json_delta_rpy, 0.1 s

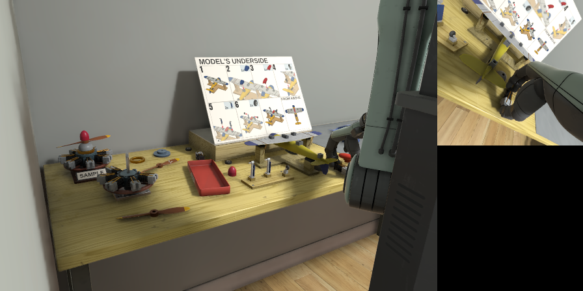R 414 -165 825, 9 -13 -99, 98 18 7, 51, tips 20 22 149, 31 92 150, 8 92 150, -14 50 70. Camera -414 446 1196, 92 -23 -31, -24 -97 2

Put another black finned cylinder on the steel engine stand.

{"arm": {"position": {"x": -1.3, "y": 1.3, "z": 9.9}, "grip": 0.32}}
